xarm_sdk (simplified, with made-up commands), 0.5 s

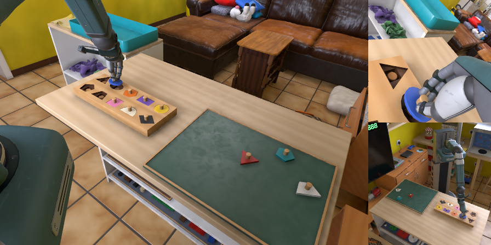R 747 -125 78, 4 12 -99, 93 -36 0, 9, tips 16 34 124, 24 59 126, 7 57 126. Base. Camera -133 -208 559, 74 -18 -64, -20 -98 5
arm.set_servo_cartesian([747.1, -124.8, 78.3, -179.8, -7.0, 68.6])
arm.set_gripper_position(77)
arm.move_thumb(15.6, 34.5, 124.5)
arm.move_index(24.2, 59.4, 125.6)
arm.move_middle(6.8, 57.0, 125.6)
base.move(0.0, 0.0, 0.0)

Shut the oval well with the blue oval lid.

arm.set_servo_cartesian([745.9, -128.3, 61.9, -180.2, -9.5, 65.2])
arm.set_gripper_position(0)
arm.move_thumb(16.7, 38.6, 123.4)
arm.move_index(23.4, 55.8, 124.5)
arm.move_middle(6.9, 56.3, 125.3)
base.move(0.2, 0.0, 0.0)
